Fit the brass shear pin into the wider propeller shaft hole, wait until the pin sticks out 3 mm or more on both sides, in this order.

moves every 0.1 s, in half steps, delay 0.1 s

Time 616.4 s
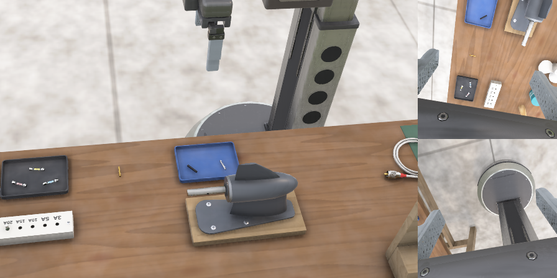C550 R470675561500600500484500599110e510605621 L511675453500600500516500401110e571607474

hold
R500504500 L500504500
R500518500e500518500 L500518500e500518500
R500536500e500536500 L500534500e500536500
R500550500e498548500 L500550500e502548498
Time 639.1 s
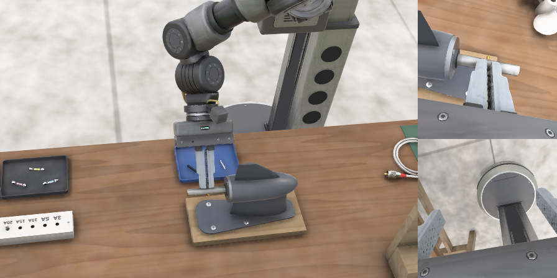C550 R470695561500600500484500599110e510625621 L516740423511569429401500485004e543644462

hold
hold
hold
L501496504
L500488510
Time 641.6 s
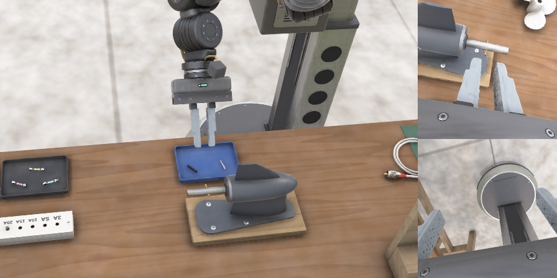C550 R470695561500600500484500599110e510625621 L514725437511569429401500485016e543631474

hold
hold
hold
hold
hold
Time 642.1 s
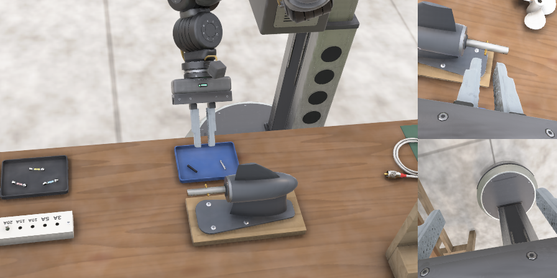C550 R470695561500600500484500599110e510625621 L514725437511569429401500485016e543631474

done
